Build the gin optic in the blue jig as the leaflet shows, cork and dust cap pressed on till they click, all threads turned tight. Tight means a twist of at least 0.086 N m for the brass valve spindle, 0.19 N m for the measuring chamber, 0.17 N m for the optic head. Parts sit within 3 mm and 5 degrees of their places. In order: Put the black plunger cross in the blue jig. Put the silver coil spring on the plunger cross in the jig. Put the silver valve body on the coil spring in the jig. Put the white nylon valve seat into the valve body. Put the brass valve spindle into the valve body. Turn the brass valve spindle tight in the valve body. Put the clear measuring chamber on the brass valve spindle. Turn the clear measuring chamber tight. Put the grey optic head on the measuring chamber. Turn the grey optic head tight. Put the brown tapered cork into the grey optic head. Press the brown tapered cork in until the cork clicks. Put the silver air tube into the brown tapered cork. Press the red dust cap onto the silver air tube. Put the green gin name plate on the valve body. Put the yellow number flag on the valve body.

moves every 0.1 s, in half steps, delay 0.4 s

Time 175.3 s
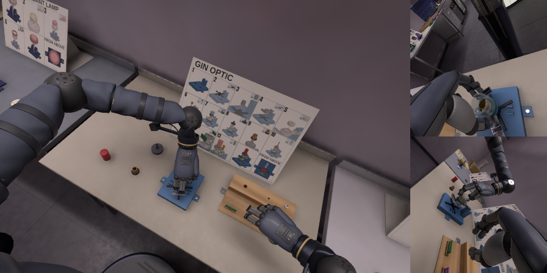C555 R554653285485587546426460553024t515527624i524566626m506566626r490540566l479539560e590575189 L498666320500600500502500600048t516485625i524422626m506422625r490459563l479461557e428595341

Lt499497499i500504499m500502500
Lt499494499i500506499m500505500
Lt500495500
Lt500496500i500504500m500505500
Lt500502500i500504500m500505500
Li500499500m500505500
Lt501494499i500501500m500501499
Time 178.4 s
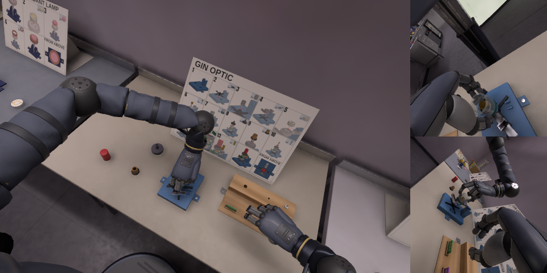C555 R554653285485587546426460553024t515527624i524566626m506566626r490540566l479539560e590575189 L498665320500600500536500593045t519484624i524423625m505425625r490459558l478460552e436596339

Lr500500502
Lt499503500i500497500m500498500r500500502l500500502
L500484500t499509500i500491500m500491500r500500502e499486502
L500466500i500491500r500500502e498476504
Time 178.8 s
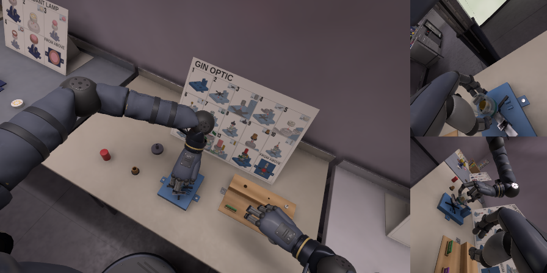C555 R554653285485587546426460553024t515527624i524566626m506566626r490540566l479539560e590575189 L498665320500600500536500593047t516484624i524423625m506422625r490460562l479461557e436596339

L497458503501492498500t500506500r500500502e481474507
L493462506504480495500e465476510
L490468513508472493500
L486474518507468490500m500500501
L482480520507464490500
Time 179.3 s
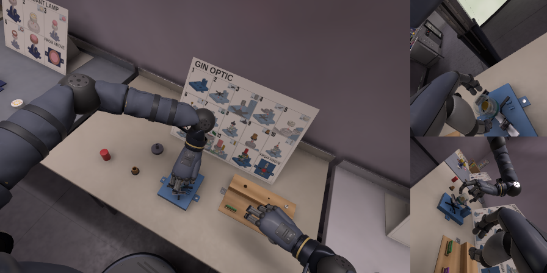C555 R554653285485587546426460553024t515527624i524566626m506566626r490540566l479539560e590575189 L498661320500600500535500594063t515492624i524414625m506414625r490460565l478461559e435592340

L483482523507464490500
L483486523505464489500
L482488525505464489500e436490502
L480492526503464488500e435490499
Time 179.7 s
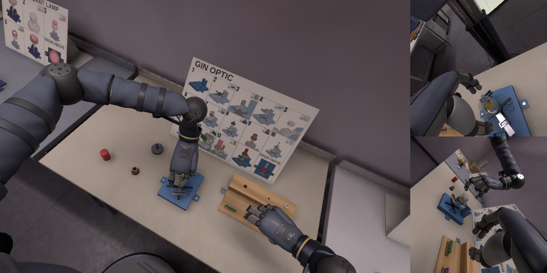C555 R554653285485587546426459553024t515527624i524566626m506566626r490540566l479539560e590575189 L496654323505600506514494599065t515493624i524413625m506413625r490460566l478461559e423588342

L480494526503464488500e440490497
L479496528502464490500
L479496528500464489500
L479500528499464488500
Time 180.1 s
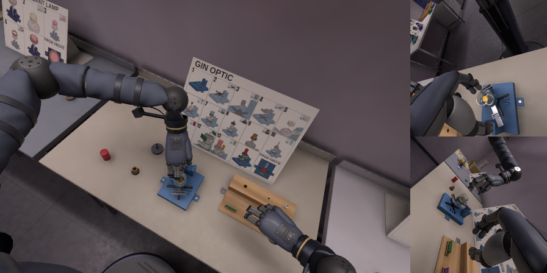C555 R554653285485587546426459553024t515527624i524566626m506566626r490540566l479539560e590575189 L492651329511599512487489599065t515493624i524413625m506413626r490460566l478461559e409586343

L481502529499464488500
L481504529498464490500
L481504529498464490500
L481506529497464492500
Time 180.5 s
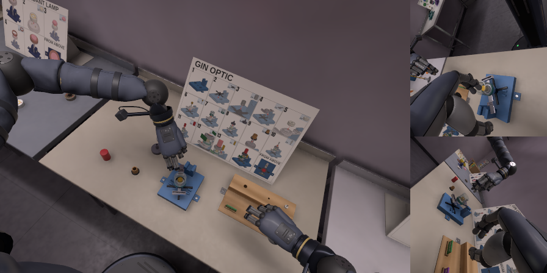C555 R554653285485587546426459553024t515527624i524566626m506566626r490540566l479539560e590575189 L488651335515598517460491591065t515493624i524413625m506413626r490460566l478461559e397586341

L481508527495464491500
L481512527493464492500e466500487
L481512529493464492500
L481512527494464495500
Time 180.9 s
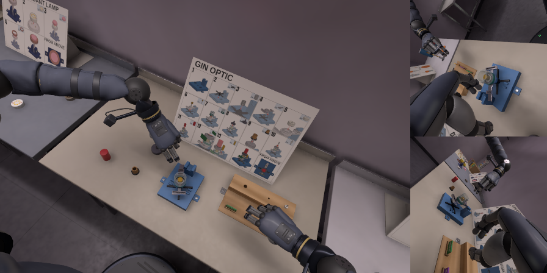C555 R554653285485587546426459553024t515527624i524566626m506566626r490540566l479539560e590575189 L484651341517597519436496577065t515493624i524413625m506413626r490460566l478461559e386588338

L482516525491464496500
L484518526491464496500
L484520526490464498500
L485520524490464498500
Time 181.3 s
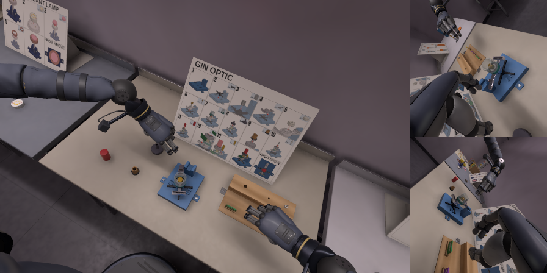C555 R554653285485587546426459553024t515527624i524566626m506566626r490540566l479539560e590575189 L480654347517597519418503557065t515493624i524413625m506413626r490460566l478461559e379588335

L486522522489464500500
L488524521490464502500
L488524521490464502500e504494502
L489524519490464502500e502492501
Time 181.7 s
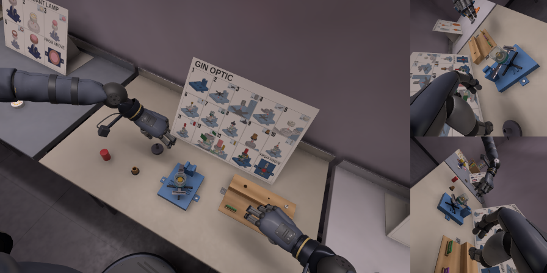C555 R554653285485587546426460553024t515527624i524566626m506566626r490540566l479539560e590575189 L477658352514598516406508533065t515493624i524413625m506413626r490460566l478461559e375589333

L490526517490464502500e509496504
L492530514489464504500e508496506
L494530513489464506500
L495528511490466507500
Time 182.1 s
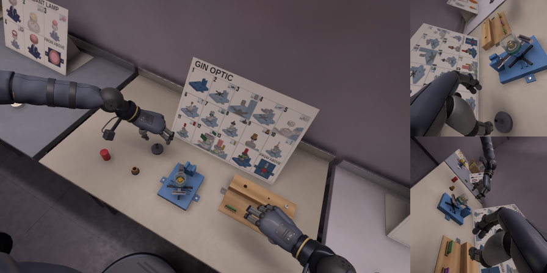C555 R554653285485587546426460553024t515527624i524566626m506566626r490540566l479539560e590574189 L474663357510599511401509505065t515493624i524413625m506413626r490460566l478461559e375588333

L495524511491468505500
L497522507493474506500
L498516505494480504500
L498510504
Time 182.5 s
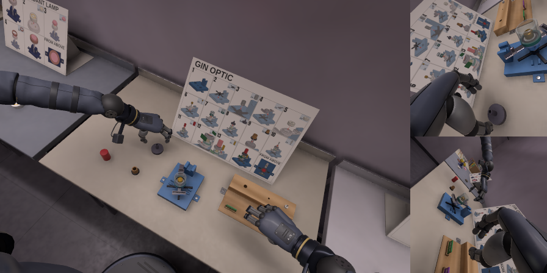C555 R554653285485587546426460553024t515527624i524566626m506566626r490540566l479539560e590575189 L472669360504600505402505479065t515493624i524413625m506413626r490460566l478461559e377588334

L499504502500496500500
hold
hold
hold
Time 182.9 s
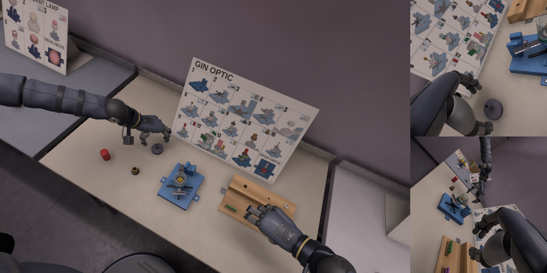C555 R554653285485587546426460553024t515527624i524566626m506566626r490540566l479539560e590575189 L471674361500600500408500462065t515493624i524413625m506413626r490460566l478461559e379590335

hold
L502518501499500502500
L502536501
L502548501
L502550501
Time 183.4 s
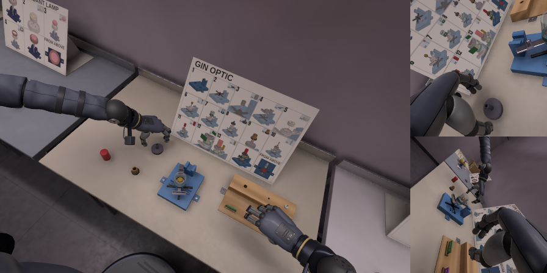C555 R554653285485587546426460553024t515527624i524566626m506566626r490540566l479539560e590575189 L471674361500600500408501461065t515493624i524413625m506413626r490460566l478461559e379591335

L500542500
L500530500
L500516500
hold
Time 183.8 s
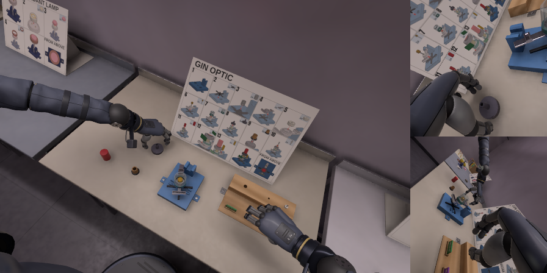C555 R554653285485587546426460553024t515527624i524566626m506566626r490540566l479539560e590575189 L471682361499600500408499461065t515493624i524413625m506413626r490460566l478461559e382595336

hold
Lt500496500i500505500m500504500
Lt500495500m500505500
L499500502t500495500i500505500m500505500
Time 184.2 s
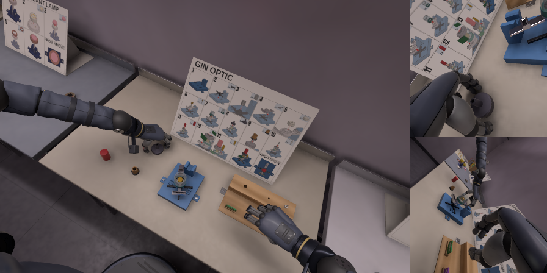C555 R554653285485587546425460553024t515527624i524566626m506566626r490540566l479539560e590575189 L472687361500600500408500461065t515493624i524413625m506413626r490460566l478461559e383597336

Lt500495500i500505500m500505500
Lt500496500i500505500m500505500
Lt500496500i500505500m500505500
Lt500496500i500505500m500506500
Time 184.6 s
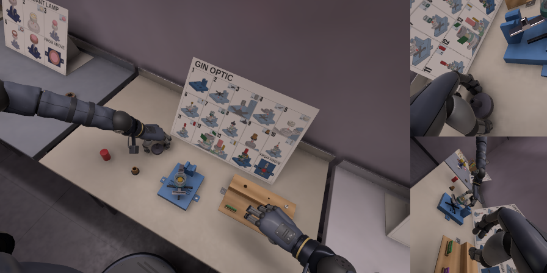C555 R554653285485587546426460553024t515527624i524566626m506566626r490540566l479539560e590575189 L472687361500600500408500461056t515489624i524418625m506418626r490460566l478461559e383597336

Lt500496500i500505500m500506500
Lt500501500i500500501m500502500
Lt500495499i500501500m500502499
Lt501488498i499504499m500504498r500500498l500500498
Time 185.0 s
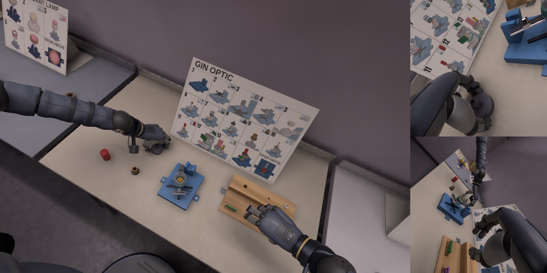C555 R554653285485587546426460553024t515527624i524566626m506566626r490540566l479539560e590575189 L472687362500600500408500461046t515485624i524424625m506424626r490460566l478461559e383597336

Lt501484498i499507499m500506498r500500497l501500497
L501498498
L503482499500496500500t500485498i499508499m500508498r500500497l501499497
L503466497500490500500r500500497
L503454493500482500500l500500498
L505448489500474500500r500500497l500500498e487490494
L509442484500468500500e491490496
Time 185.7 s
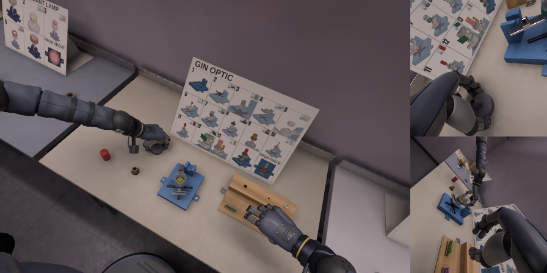C555 R554653285485587546426460553024t515527624i524566626m506566626r490540566l479539560e590575189 L472687361500600500408499461043t515483624i524425626m506425625r490460563l479461556e383597336

L513440480500464500500r500499497l500499498e498494499
L516442474500462500500e507496503
L520442470500462500500
L525450463500462500500r500499499l500499499
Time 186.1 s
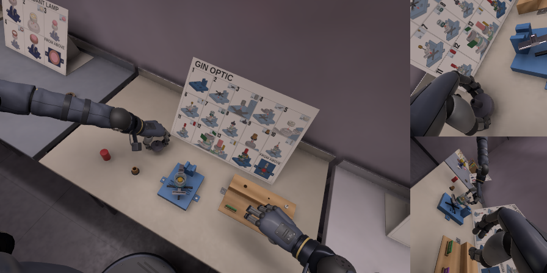C555 R554653285485587546425459553024t515527624i524566626m506566626r490540566l479539560e590574189 L473677360500600500415500447043t515483624i524425626m506425625r490460559l479460554e380595335

L527456459500462500500
L529460454500464500500
L530466452499464502500r499499499
L532472449499462502500
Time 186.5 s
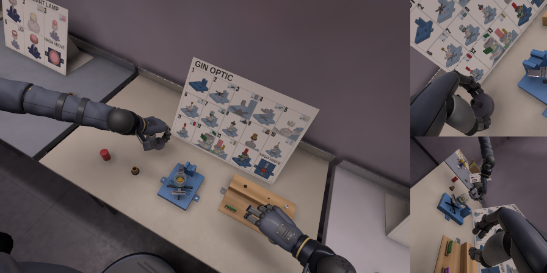C555 R554653285485587546425460553024t515527624i524566626m506566626r490540566l479539560e590575189 L476664354500600500433500426043t515483624i524425626m506425625r490459557l479459552e382594336

L534478448499462502500e586502519
L536484444499464502500e595506514
L536490444500464500500e598514507
L536498444500462500500e598522500
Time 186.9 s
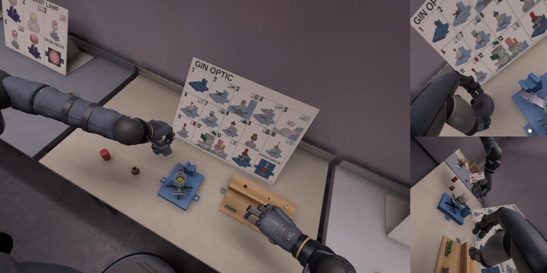C555 R554653285485587546425460553024t515527624i524566626m506566626r490540566l479539560e590575189 L482656344500600500456500410043t515483624i524425626m506425625r490458556l478458551e395595340

L535502446499462502500e603508496
L533508447499466502500e598498491
L528514453500470500500e585494487
L522518466500476500500e564490489
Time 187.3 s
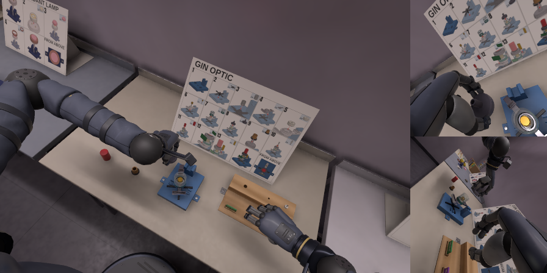C555 R554653285485587546426460553024t515527624i524566626m506566626r490540566l479539560e590575189 L490653332501600500482500402043t515483624i524425626m506425625r490458556l478458551e415598342

L513518480500482500500e549488489
L505512489500490500500t502485498r500499499e524492495
hold
hold
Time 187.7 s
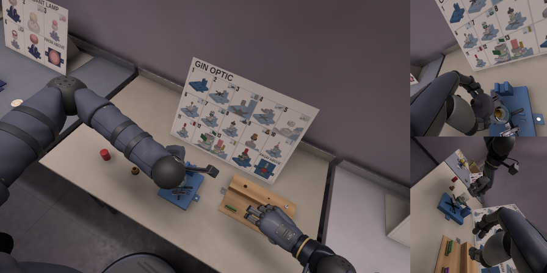C555 R554653285485587546426460553024t515527624i524566626m506566626r490540566l479539560e590575189 L497655322500600500507500400043t515483624i524425626m506425625r490458556l478458551e433597339

hold
hold
L499504502
L498508504499500497500e500490500
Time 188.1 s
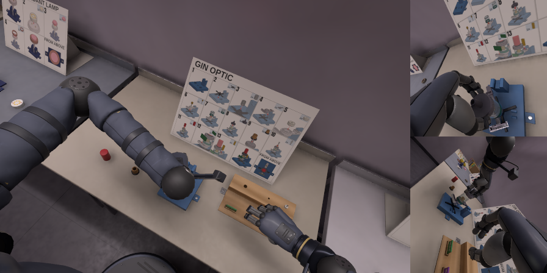C555 R554653285485587546425460553024t515527624i524566626m506566626r490540566l479539560e590575189 L498657320500600500513500401043t515483624i524425626m506425625r490458556l478458551e436596339

L498510504e499484502
L497508501e502486501
L498508499e502492501
L500506500
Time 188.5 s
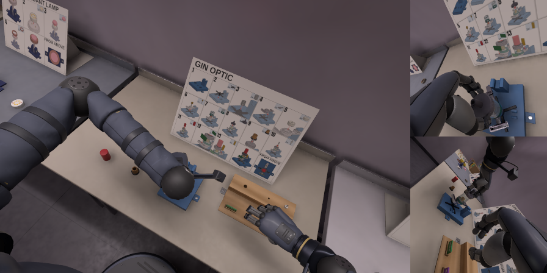C555 R554653285485587546426459553024t515527624i524566626m506566626r490540566l479539560e590575189 L498658320501600500513500401043t516483624i524425626m506425625r490457556l478458551e436595339

hold
L500502500
hold
hold
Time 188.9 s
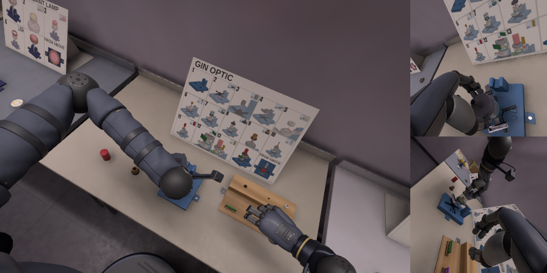C555 R554653285485587546426460553024t515527624i524566626m506566626r490540566l479539560e590575189 L498660320502600500513500401043t516483624i524425626m506425625r490457556l478458551e436593339

L500500500501510503500t500485497
L500500500501526503500
L500500500501550503500
L499500502500572500500
L499500502500590500500e425466515
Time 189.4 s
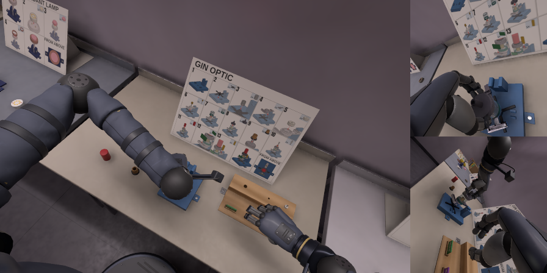C555 R554653285485587546426460553024t515527624i524566626m506566626r490540566l479539560e590575189 L498660320501600500512499401043t516483624i524425626m506425625r490457556l478458551e436593339

L500500500500602500500e410458515
L500500500500610500500
L500500500498610499500e412462500
L500502500498606499500t499485498
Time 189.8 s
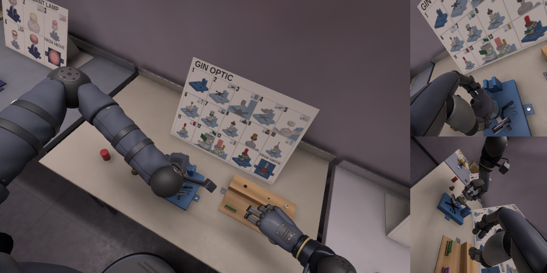C555 R554653285485587546426459553024t515527624i524566626m506566626r490540566l479539560e590575189 L498660320500600500471500404043t516483624i524425626m506425625r490457556l478458551e425588342

L499502497498600499500e470436493
L500500500499572497500
L501500503499538497500
L502500501498520499500
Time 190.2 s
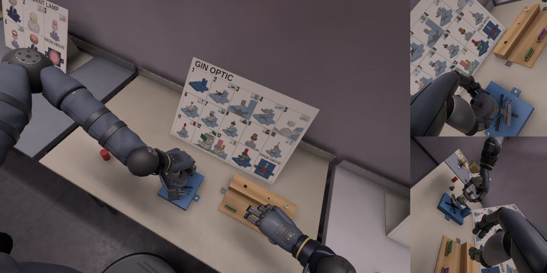C555 R554653285485587546425460553024t515527624i524566626m506566626r490540566l479539560e590575189 L498660320499600500411499454043t516483624i524425626m506425625r490457556l478458551e409579342

L500500500498516499500
L500500500500516500500
L500502500500516500500
L500500500500516500500
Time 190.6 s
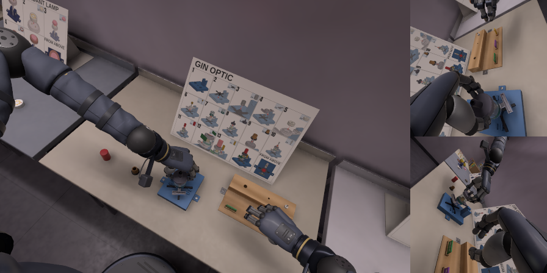C555 R554653285485587546426459553024t515527624i524566626m506566626r490540566l479539560e590575189 L498660320500600500400500498043t515483624i524425626m506425625r490457556l478458551e409570341

L499502497497516501500
L501502498498516499500e555446481
L500500504502514501500e540454483
L500500504502514501500e513490495
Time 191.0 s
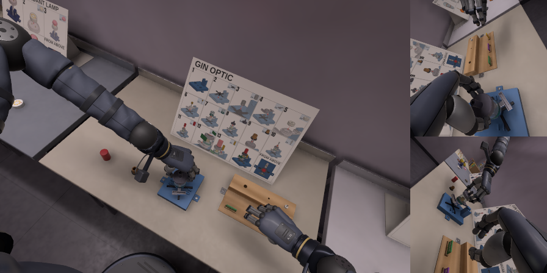C555 R554653285485587546425460553024t515527624i524566626m506566626r490540566l479539560e590575189 L498660320500600500400500510043t515483624i524425626m506425625r490457556l478458551e413563340

L502502501500516500500e490516507
L499502497498516499500
L498500499498518499500
L500502500500534500500e448582523
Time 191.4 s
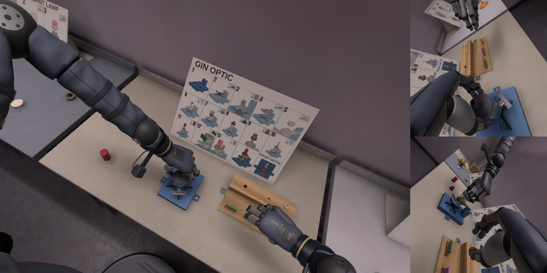C555 R554653285485587546426459553024t515527624i524566626m506566626r490540566l479539560e590575189 L498660320499600500402499521043t515483624i524425626m506425625r490457556l478458551e421555337

L500502500500554500500
L500500500501566498500
L500500500499580497500e516572507
L500502500500596500500
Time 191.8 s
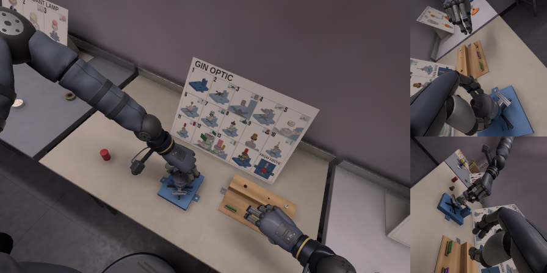C555 R554653285485587546425460553024t515527624i524566626m506566626r490540566l479539560e590575189 L498660320499600500406499534043t515483624i524425626m506425625r490457556l478458551e413567341

L501502498500600500500e568538500
L501502498500592500500
L500500500500572500500
L500500500500550500500e551504494
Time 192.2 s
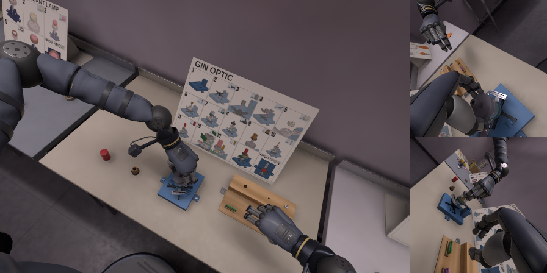C555 R554653285485587546426460553024t515527624i524566626m506566626r490540566l479539560e590574189 L498660320500600500436500577043t515483624i524425626m506426625r490457556l478458551e414583343

L500500500500530500500
hold
hold
Lt500486498i500507499m500506499
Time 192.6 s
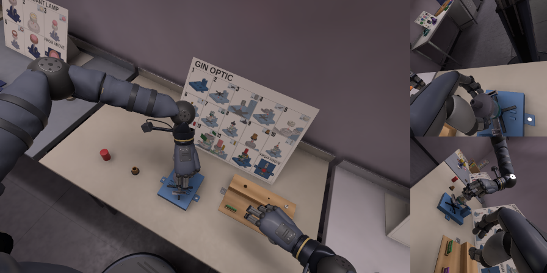C555 R554653285485587546426459553024t515527624i524566626m506566626r490540566l479539560e590575189 L498660320500600500491500600043t515483624i524425626m506426625r490457556l478458551e426587342

Lt500493499i500503499m500503499
Lt500501500i499500500m500500499
L500502500499496502500t500502500i499498500m500499500
L500500500499492502500t500503500i500497500m500497500
L500500500500474500500t500503500i500496500m500496500
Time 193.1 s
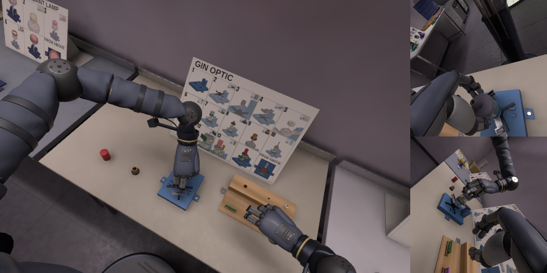C555 R554653285485587546425460553024t515527624i524566626m506566626r490540566l479539560e590575189 L498660320500600500499500600044t515484624i524425625m506425625r490457556l478458551e428587341

L500500500501452498500t500505500i500494500m500494500r500501502l500501502
L497500501500426500500t500503500r500501503l501503503e437486509
L497500501500406500500t500501500r500502507l501502505
L499500502500400500500r500501506l500501503e432456500
L500498500501404498500l500500502
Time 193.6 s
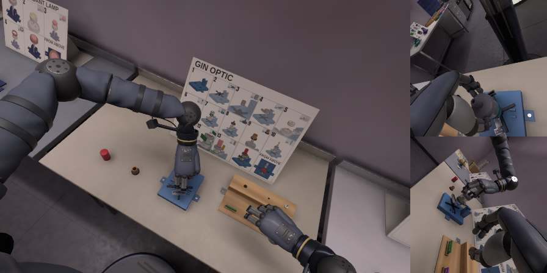C555 R554653285485587546426459553024t515527624i524566626m506566626r490540566l479539560e590575189 L498661320500600500485500599051t515487624i524421626m506421625r490457556l478458551e423587342

L500496500501430498500r500500502l500500502
L501498498499464497500r500500502
L500502500500482500500r500500502
L499502502500486500500r500500502l501500502
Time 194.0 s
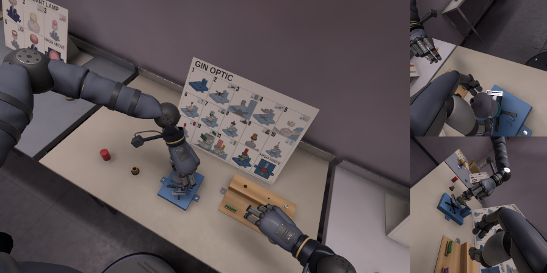C555 R554653285485587546425460553024t515527624i524566626m506566626r490540566l479539560e590575189 L498661320499600500427499568056t515489624i523417626m506418625r490460563l478461556e411578342

L500498500500486500500
L499500497500486500500
L500500500502486501500l500500501
L500500500500486500500e523464493
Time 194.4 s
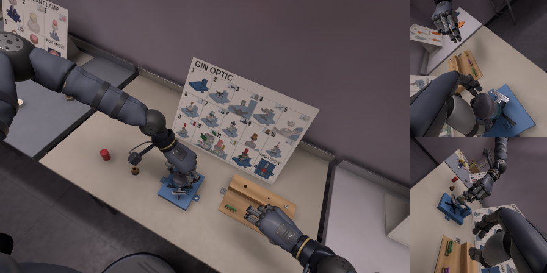C555 R554653285485587546426460553024t515527624i524566626m506566626r490540566l479539560e590575189 L498661320500600500411500546056t515489624i523417626m506418625r490460565l478461558e410572342

L500500500500486500500
L500500500500486500500
L500500500502486501500e527464488
L500500500500486500500
